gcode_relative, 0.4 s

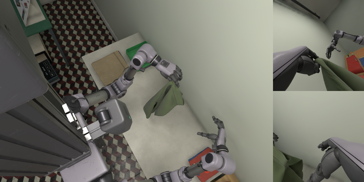R 629 -195 568, -9 77 -63, 97 20 11, 96, tips 15 -12 123, 26 105 124, 5 106 125, -16 106 122, -40 102 103. L 587 89 621, 27 -59 -76, -32 70 -65, 0, tips 20 -63 115, 23 -80 129, 5 -49 126, -13 -69 121, -33 -70 110. Base. Camera 130 -190 1641, 23 30 -93, 87 -49 6

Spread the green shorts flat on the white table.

T1 G91 G1 X5.5 Y11.6 Z17.7 A3.8 B1.1 C0.7 S96.0
T2 G91 G1 X-1.0 Y-5.1 Z0.3 A0.1 B-0.1 C-3.9 S0.0
